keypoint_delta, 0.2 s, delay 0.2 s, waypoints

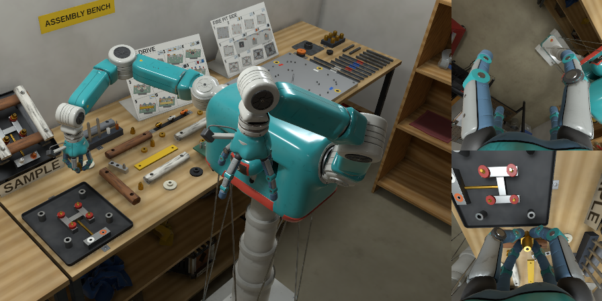R -432 1082 1249, 0 100 1, 0 -1 100, 16, tips 0 -14 122, 15 0 122, 0 15 123, -15 0 122. L 86 664 759, 0 100 0, -72 0 69, 126, tips 0 73 123, 73 0 123, 0 -73 123, -73 0 123. Base. Camera 1240, 4 62 79, 100 -6 0

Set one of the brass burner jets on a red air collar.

R496509486503500516496500485t500505498i492498496m501491496r506498497 L500500500501500500500500500 B500500500
